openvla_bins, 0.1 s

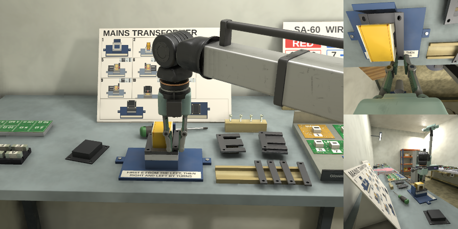R 9 69 877, 1 91 41, 100 1 -5, 15. Base. Camera 505, -2 -91 -41

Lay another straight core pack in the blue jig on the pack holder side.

128 129 129 128 128 128 0 128 128 128
